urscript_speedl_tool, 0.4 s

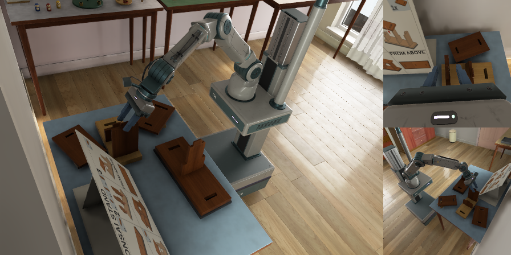R -134 750 772, -50 81 -30, -52 0 86, 45. Base. Camera 939, 9 69 72, 99 -14 0

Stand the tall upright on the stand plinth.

speedl(in_tool([0.000, 0.000, 0.000, 0.00, 0.00, 0.00]), a=5)
rq_move(230)
set_base([0.000, 0.000, 0.000])
